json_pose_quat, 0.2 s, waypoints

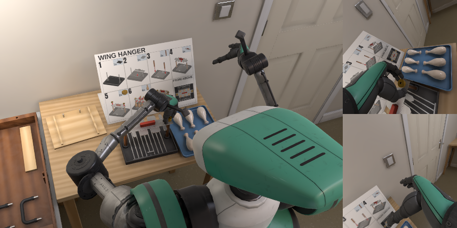R 595 -272 339, 66 40 -64, 51 -86 0, 96, tips 15 -12 123, 21 106 124, 4 106 125, -13 107 122, -28 104 102. L 522 -37 131, 0 1 -100, -70 72 1, 27, tips 14 -25 124, 24 -68 125, 7 -67 125, -10 -40 61, -22 -40 54. Base. Camera -262 342 1166, 59 -29 -76, -36 -93 8
{"right": {"position": [0.595, -0.272, 0.339], "rotation": [0.115, -0.873, -0.241, -0.408], "gripper": 0.096, "thumb": [0.015, -0.012, 0.123], "index": [0.021, 0.106, 0.124], "middle": [0.004, 0.106, 0.125], "ring": [-0.013, 0.107, 0.122], "little": [-0.028, 0.104, 0.102]}, "left": {"position": [0.522, -0.037, 0.131], "rotation": [0.003, -0.377, 0.926, 0.005], "gripper": 0.027, "thumb": [0.014, -0.025, 0.124], "index": [0.024, -0.068, 0.125], "middle": [0.007, -0.067, 0.125], "ring": [-0.010, -0.040, 0.061], "little": [-0.022, -0.040, 0.054]}, "base": [0.000, 0.000, 0.000]}

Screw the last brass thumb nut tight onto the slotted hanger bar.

{"right": {"position": [0.595, -0.272, 0.340], "rotation": [0.115, -0.875, -0.241, -0.404]}, "left": {"position": [0.523, -0.037, 0.132], "rotation": [0.001, -0.593, 0.805, 0.001], "gripper": 0.028, "thumb": [0.014, -0.025, 0.125], "ring": [-0.010, -0.041, 0.062], "little": [-0.021, -0.040, 0.057]}}
